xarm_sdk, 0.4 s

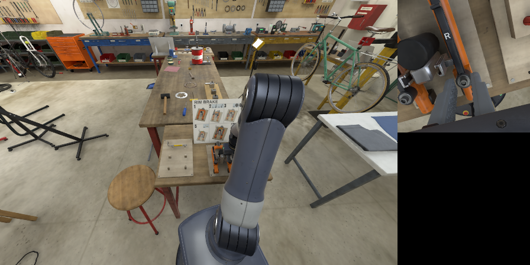R 365 -179 82, 0 0 -100, -29 -96 0, 21. Camera 18 127 725, 67 -22 -71, -31 -95 0
arm.set_servo_cartesian([364.7, -178.9, 81.8, 179.9, 0.0, -16.7])
arm.set_gripper_position(161)

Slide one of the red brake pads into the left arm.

arm.set_servo_cartesian([365.1, -179.4, 96.5, 179.9, 0.0, -4.8])
